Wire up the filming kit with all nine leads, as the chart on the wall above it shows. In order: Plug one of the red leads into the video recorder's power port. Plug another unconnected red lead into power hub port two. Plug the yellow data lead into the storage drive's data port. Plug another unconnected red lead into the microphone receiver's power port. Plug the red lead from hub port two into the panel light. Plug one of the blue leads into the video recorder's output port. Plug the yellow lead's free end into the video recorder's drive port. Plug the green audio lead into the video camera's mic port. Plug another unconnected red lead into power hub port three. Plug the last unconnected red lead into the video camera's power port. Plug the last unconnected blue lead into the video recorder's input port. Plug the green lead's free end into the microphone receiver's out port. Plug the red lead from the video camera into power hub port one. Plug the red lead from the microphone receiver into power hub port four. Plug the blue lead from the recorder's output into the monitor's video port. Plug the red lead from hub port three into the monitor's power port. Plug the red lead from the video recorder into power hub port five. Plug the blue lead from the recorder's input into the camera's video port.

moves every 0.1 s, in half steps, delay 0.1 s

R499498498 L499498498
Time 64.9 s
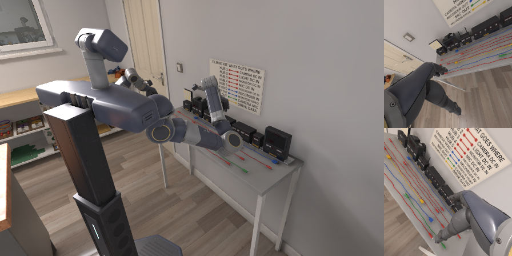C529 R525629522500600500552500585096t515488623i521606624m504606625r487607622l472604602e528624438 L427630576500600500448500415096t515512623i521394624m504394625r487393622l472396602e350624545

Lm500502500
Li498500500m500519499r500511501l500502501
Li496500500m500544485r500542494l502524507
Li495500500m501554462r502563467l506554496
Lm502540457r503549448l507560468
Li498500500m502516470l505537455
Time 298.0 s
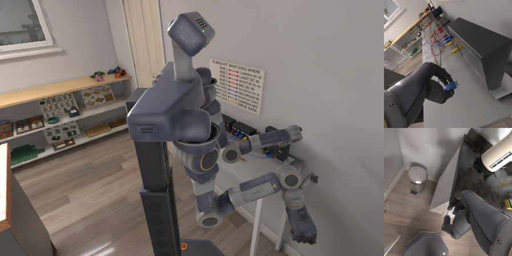C529 R581677371498597522538521410006t517532606i518562608m506543574r490540566l478539559e502657384 L597682493506600507559502419014t514467624i524439625m505438625r490457556l478459551e534650462

hold
L498500501
L503506503500496500500
L509514507501490497500
L521524516500484496500
L530530523500480496500
L535526525501484497500
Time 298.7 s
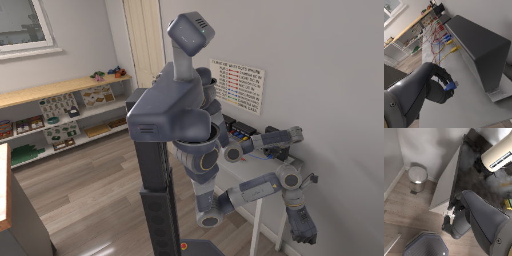C529 R581677371498597522538521410006t517532606i518562608m506543574r490540566l478539559e502657384 L599685495507599508564502423014t514467624i524439625m505438625r490457556l478459551e537649462

L535516525501490497500
L527506522
L519500516
L512496510502500499500
L508496505
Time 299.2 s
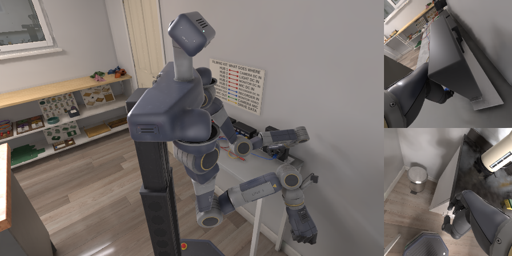C529 R581677371498597522538521410006t517532606i518562608m506543574r490540566l478539559e502657384 L608690502507599509571501429014t514467624i524439625m505438625r490457556l478459551e547643464

L507498502500502500500
L506500500499504498500
L509498501501504497500
L513498501503506497500t504471487i497518493m500515493
L515498505504504494500
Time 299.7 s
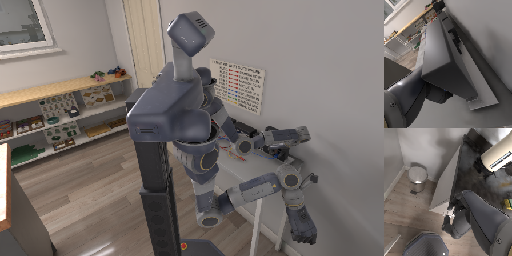C529 R581677371498597522538521410006t517532606i518562608m506543574r490540566l478539559e502657384 L610690502507599510570502428014t514467624i524438625m505438625r490457556l478459551e548642464

L518498508507504489500
L521498509507504489500
L521498509505502492500
hold
L515498505t509472488i498517494
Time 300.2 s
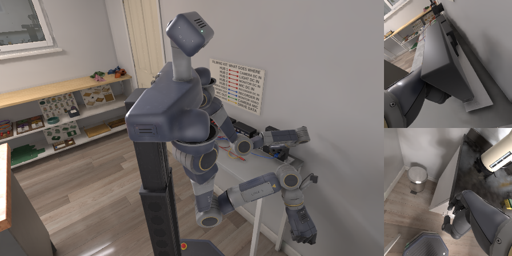C529 R581677371498597522538521410006t517532606i518562608m506543574r490540566l478539559e502657384 L612690504512598514568502427013t509465623i523438626m506436625r490457556l478459551e548643464

hold
hold
hold
L507498502
L498500501e490506491
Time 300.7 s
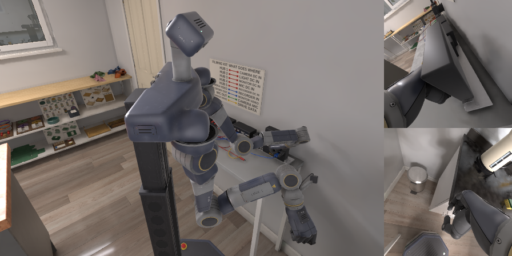C529 R581677371498597522538521410006t517532606i518562608m506543574r490540566l478539559e502657384 L612690504512598515569502427013t509465623i523438626m506436625r490457556l478459551e548643464

L493500498
L488500496t506478492i498513496m500512495
Lt502492498i499504499m500504499
Lt499500500i500499500m499499500
Lt499501500i500498500m499498500
